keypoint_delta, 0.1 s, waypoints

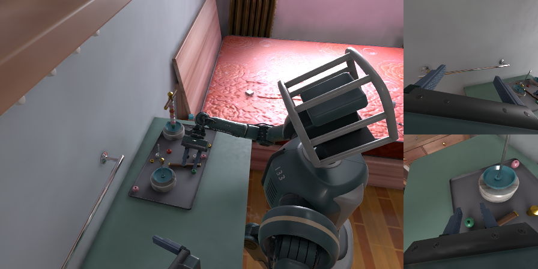R -57 924 813, -27 63 -73, -94 0 35, 41. L -134 611 263, -86 14 49, 51 16 85, 110. Base. Camera 1769, 0 68 74, 100 0 0

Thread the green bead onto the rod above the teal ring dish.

R503504509525501501520501486 B500500500
